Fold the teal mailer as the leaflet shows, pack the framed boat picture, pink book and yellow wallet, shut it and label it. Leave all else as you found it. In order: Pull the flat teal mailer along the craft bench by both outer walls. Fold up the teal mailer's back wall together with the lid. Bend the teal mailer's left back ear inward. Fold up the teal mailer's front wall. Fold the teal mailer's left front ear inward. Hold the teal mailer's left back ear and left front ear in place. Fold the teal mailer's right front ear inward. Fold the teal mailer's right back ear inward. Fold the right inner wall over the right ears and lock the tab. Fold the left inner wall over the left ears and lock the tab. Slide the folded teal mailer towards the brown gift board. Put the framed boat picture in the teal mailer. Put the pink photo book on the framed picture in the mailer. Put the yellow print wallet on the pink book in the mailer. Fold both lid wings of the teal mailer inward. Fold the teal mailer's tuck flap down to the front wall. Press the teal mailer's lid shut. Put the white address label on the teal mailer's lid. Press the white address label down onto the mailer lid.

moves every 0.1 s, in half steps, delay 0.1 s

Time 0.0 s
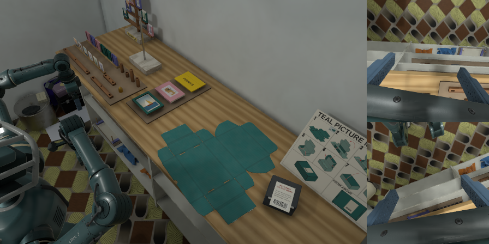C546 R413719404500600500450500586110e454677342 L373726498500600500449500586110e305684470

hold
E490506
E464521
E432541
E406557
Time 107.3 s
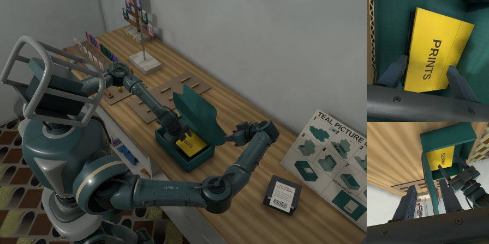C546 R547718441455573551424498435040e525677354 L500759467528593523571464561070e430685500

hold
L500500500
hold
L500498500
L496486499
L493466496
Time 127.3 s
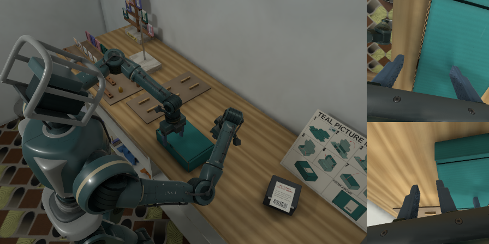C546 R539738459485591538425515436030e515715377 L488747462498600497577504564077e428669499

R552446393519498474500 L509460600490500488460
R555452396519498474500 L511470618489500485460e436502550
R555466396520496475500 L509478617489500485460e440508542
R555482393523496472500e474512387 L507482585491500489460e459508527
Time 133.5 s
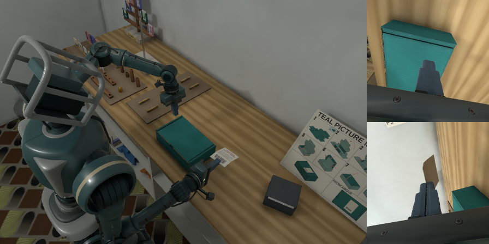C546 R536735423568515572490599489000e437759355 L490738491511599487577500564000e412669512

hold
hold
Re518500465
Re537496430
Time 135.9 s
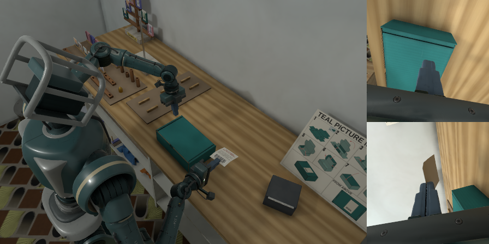C546 R536735423568514572490599489000e476737312 L490738491511599487577500564000e412669512

R497500503e525480493
R470498527500504500500e508516524
R442498555501508501500e483558563
R424498571501510501500
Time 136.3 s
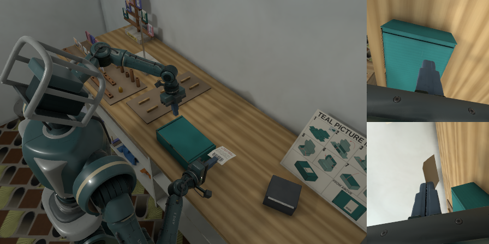C546 R532735426569514571490599490000e480736313 L490738491510599487577500564000e412669512

R418498574500510500500
R420498573500510500500
R423500573500508500500
R429502568500506500500
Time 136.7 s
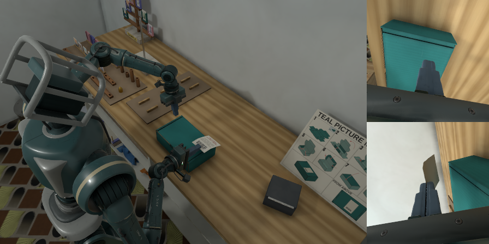C546 R515734442574514565489599491000e470752333 L490738491511599487577500564000e412669512

R433502564500504500500
R439506561
R444508555
R465506536
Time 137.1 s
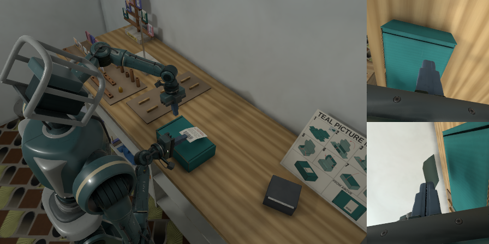C546 R501735456576514563489599491000e459759351 L490738491511599487577500564000e412669512

hold
hold
hold
R499524499e504500490 L522506482
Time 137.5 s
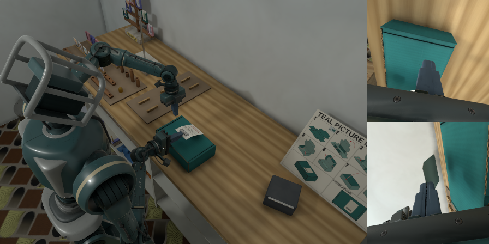C546 R498735458576514564489599491000e456759356 L490738491511599487577500564000e412669512

R496546499500502500500e509498481 L544510461
R497550497e506498481 L554512449
R498542496e499498483 L553510451
R493538496e495500485 L552512452
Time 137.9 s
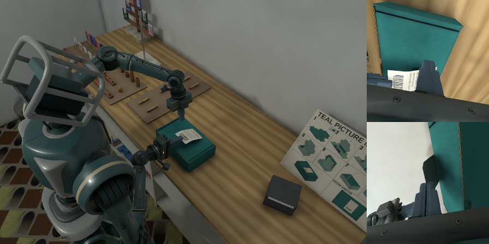C546 R498743458577514563489599491000e457759353 L499740483510599487577500564000e420670507

R494534495 L552516452499500499500
R497522497 L549532450
L542548451
L527548468
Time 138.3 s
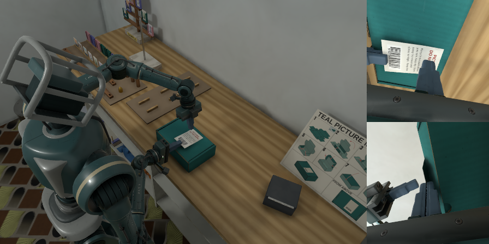C546 R497749457576514563489599491000e456759350 L509745473510598486577501563000e431675498

L509536490
R500500500 L500526500
L499522501
L500514500
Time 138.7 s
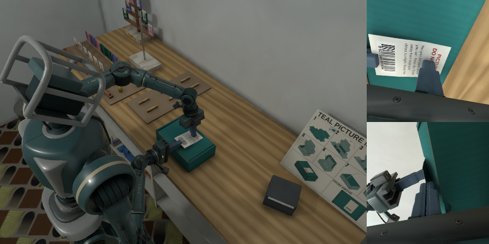C546 R497749458576514563489599491000e456759350 L512752470511598486577500564000e434680494

hold
Re518498501
Re537494501 L500512500
R500500500500500500512e543492501
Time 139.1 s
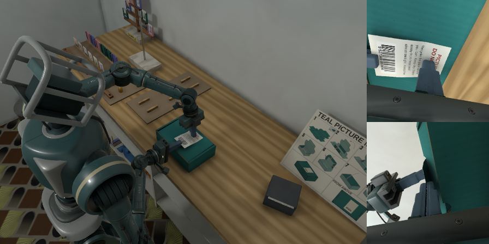C546 R497749458577514563489599491000e457759350 L512752470511598486577500564000e434681494

R500498500e523496502
R500496500e499502501
Re489502501
R499498499
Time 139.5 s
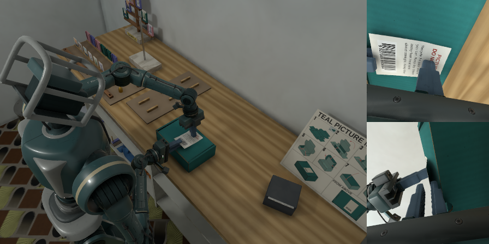C546 R497748458577514563489599491012e462758350 L512752470511598486577500564000e434681494

R487492488
R473488476
R481486461499496501500
R502484453497492503500
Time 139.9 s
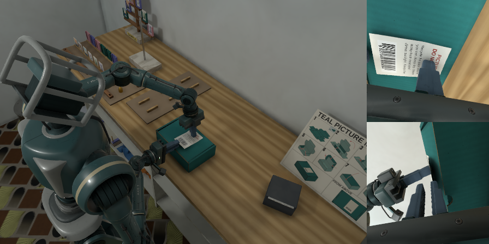C546 R493746454576514563489599491012e460758348 L512752470511598486577500564000e435681494

R537482445495484506500 L500508500
R568480438493476507500 L499500499500500500528
R583480433492472506500e621408388 L493484493
R583478433492472506500 L479468484e487470515
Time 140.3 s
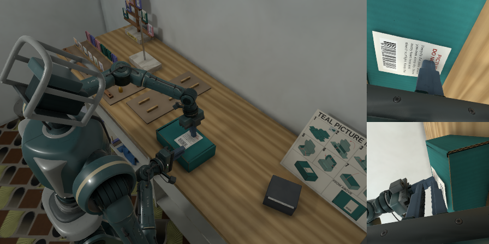C546 R502743442566520572486598485012e470751332 L512752470511598487577500564000e434681494

R582476434492472506500 L455470464e476458524
R578478436492474506500 L432488446e473462527
R553486457495484506500 L449510458
R522494482497494503500 L479524484
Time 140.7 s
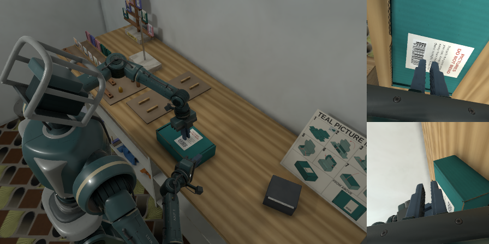C546 R519738428550527582486596477012e493722310 L501748461511598487577500564014e430673499

R504502498 L496532499
L500528500
L500516500
hold
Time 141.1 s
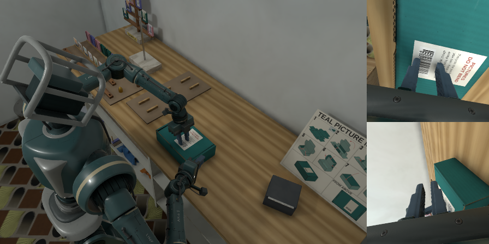C546 R520738427549528583485596477012e495715307 L500752461512598487577500564028e429675499

hold
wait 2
R500500500500500500540 L500476500
R501500501500500500540 L496444504499502501532
R500500500500500500540 L477426528e467456524
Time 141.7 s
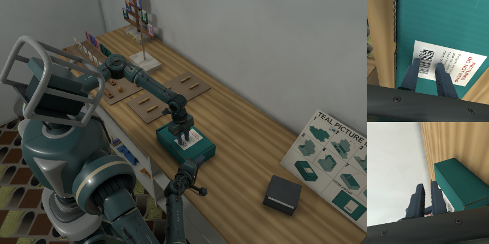C546 R520738427549528583485596476012e495716307 L500751461511598487577500564028e429675500

R500500500500500500538 L454434556e441456544
L436444579e423462554
L427448588
L426450590
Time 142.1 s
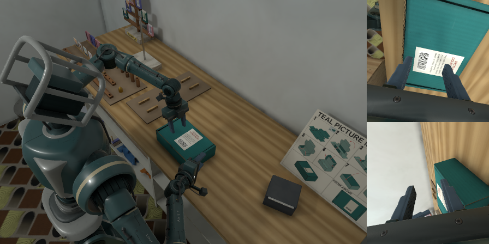C546 R520738427549528583485596476049e495715307 L492737471511598486577500563058e418666507

L430452582501500501500
L454470553
hold
hold
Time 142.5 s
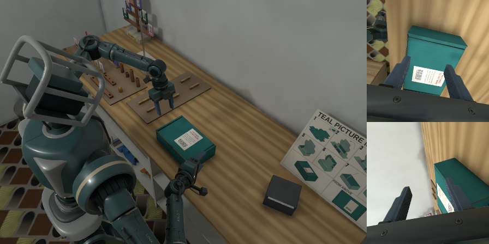C546 R520738427549528583485596476060e495715307 L478728487511598486577500563060e401663516

R500500500
hold
L499500501
hold
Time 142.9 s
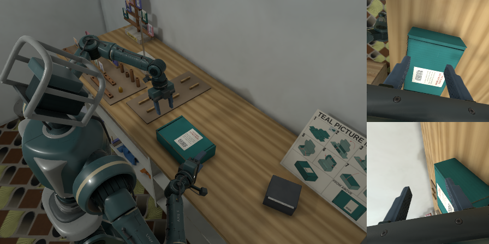C546 R520738427549528583485596476060e495716307 L478728487511599486577500563060e401663516

hold
R499500501
hold
hold
hold
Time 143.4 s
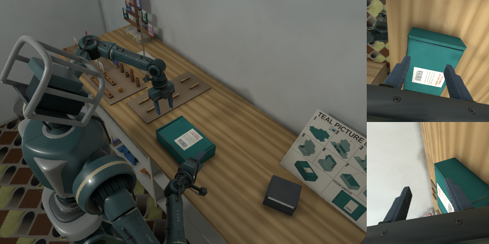C546 R520738428549528583485596477060e495716307 L478728487511599487577500563060e401663516

hold
hold
hold
hold
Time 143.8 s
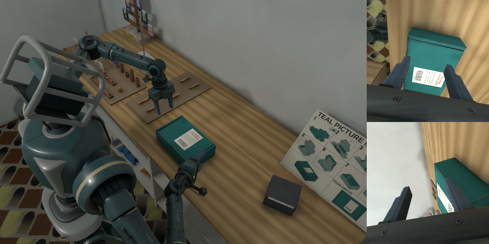C546 R520738428549528583485596477060e495716307 L478728487511599487577500563060e401663516

hold
hold
hold
hold
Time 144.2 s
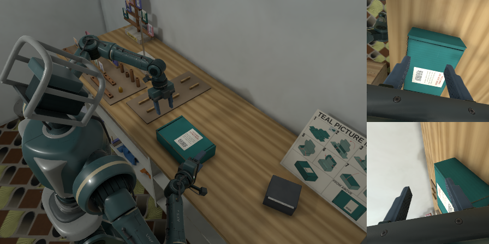C546 R520738428549528583485596477060e495716307 L478728487511599487577500563060e401663516

done
